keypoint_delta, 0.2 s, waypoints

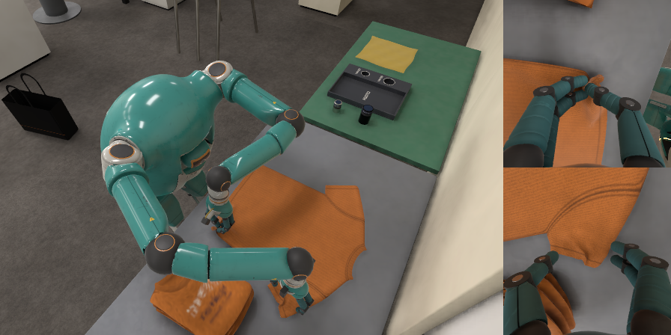R 106 954 298, 0 100 1, 74 0 -67, 78, tips 0 -52 146, 12 42 147, -12 44 147. L -107 959 523, -6 99 -8, -85 -1 53, 0, tips 0 5 142, 12 -7 145, -12 -5 144. Base. Camera 1000, 0 78 63, 100 0 0

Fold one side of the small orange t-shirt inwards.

R498502500514501490486501510t500509500i500492500m500492500 L500500500t500483490i500517492m500514493
